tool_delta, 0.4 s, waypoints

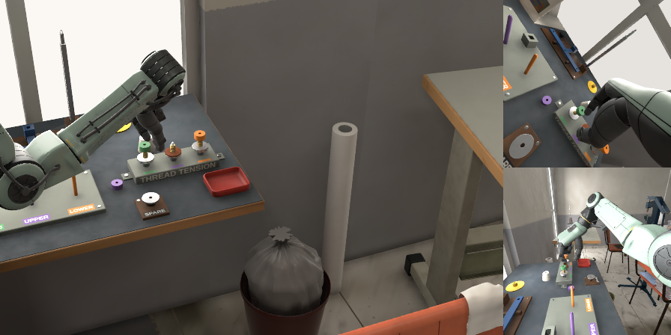R -201 1024 1521, 21 97 12, -61 3 79, 17, tips 19 31 148, 20 82 150, 8 52 89, -13 48 80. Camera 1916, 1 58 81, 100 -1 0

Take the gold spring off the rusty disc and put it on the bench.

R451516525505480522499t500500500i499499500m500500500r500500500
